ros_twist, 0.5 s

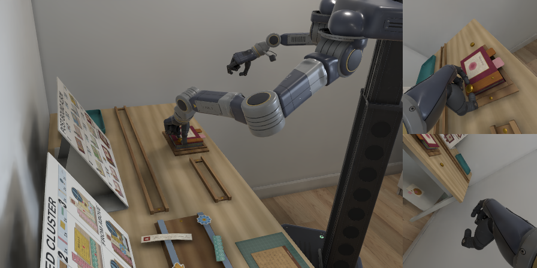R 437 -395 141, 33 -17 -93, 83 53 20, 20, tips 16 23 106, 17 72 107, 6 44 74, -10 40 66, -21 39 59. L 549 147 34, 0 0 -100, -60 80 0, 15, tips 18 -27 107, 18 -68 108, 7 -46 63, -10 -43 56, -22 -42 51. Base. Camera 235 1258 639, 19 -88 -44, -97 -23 4

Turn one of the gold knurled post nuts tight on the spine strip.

right_twist: {linear: {x: 0.000, y: 0.000, z: 0.000}, angular: {x: 0.00, y: 0.00, z: 0.00}}
right_gripper: {position: 0.019}
right_thumb: {thumb_x: 0.000, thumb_y: 0.000, thumb_z: 0.000}
right_index: {index_x: 0.000, index_y: 0.000, index_z: 0.000}
right_middle: {middle_x: 0.000, middle_y: 0.000, middle_z: 0.000}
right_ring: {ring_x: 0.000, ring_y: 0.000, ring_z: 0.000}
right_little: {little_x: 0.000, little_y: 0.000, little_z: 0.000}
left_twist: {linear: {x: -0.002, y: 0.000, z: 0.000}, angular: {x: -0.01, y: 0.01, z: 1.44}}
left_gripper: {position: 0.014}
left_thumb: {thumb_x: -0.001, thumb_y: 0.002, thumb_z: -0.001}
left_index: {index_x: -0.002, index_y: 0.000, index_z: 0.000}
left_middle: {middle_x: 0.000, middle_y: 0.003, middle_z: 0.021}
left_ring: {ring_x: 0.000, ring_y: 0.005, ring_z: 0.014}
left_little: {little_x: 0.001, little_y: 0.004, little_z: 0.012}
cmd_vel: {linear: {x: 0.000, y: 0.000}, angular: {z: 0.000}}
